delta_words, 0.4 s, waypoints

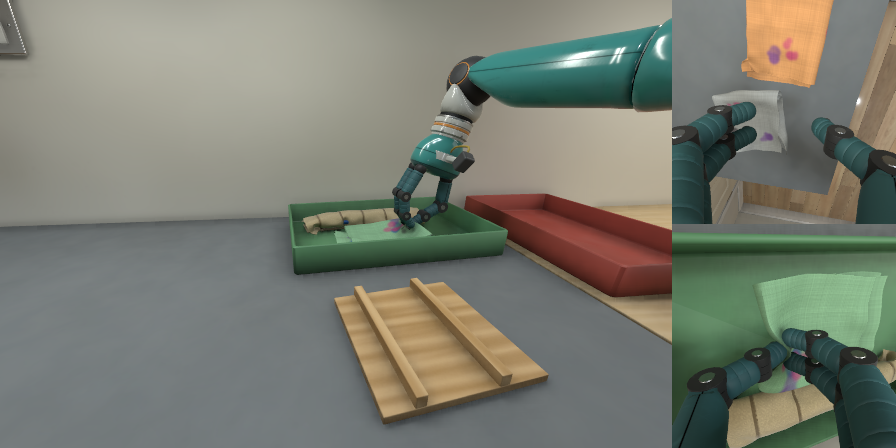R 136 163 467, -32 95 -5, -93 -32 -18, 0, tips 0 -6 143, 12 6 145, -12 6 145. L -505 49 140, -2 99 11, 15 11 -98, 46, tips 0 32 145, 12 -31 147, -12 -31 147. Base. Head -5 20. Camera 207, 0 34 94, 100 0 0

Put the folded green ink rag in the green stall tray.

R right 20 down 5 away 5t500514493i500487494m500487494 L right 0 close 1t500500500i500500500m500500500 B500500500 E500500
